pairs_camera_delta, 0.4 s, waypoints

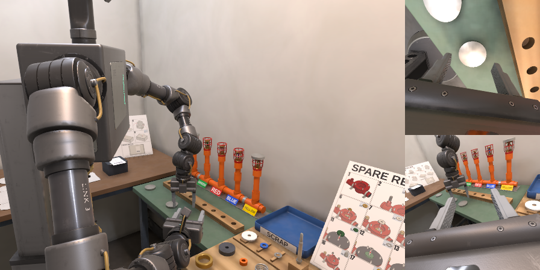R -38 255 931, 19 -25 95, 98 5 -18, 66. L -83 312 1287, 0 97 26, 100 1 -3, 76. Base. Camera 668, 1 -97 -25

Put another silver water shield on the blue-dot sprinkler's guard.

R: position x=+0 y=+0 z=+0 rotation rx=+0.0 ry=+0.1 rz=-0.1 | L: position x=+0 y=+36 z=+11 rotation rx=-0.1 ry=+0.0 rz=-0.1 | base forward=+0 left=+0 turn_left=+0.0
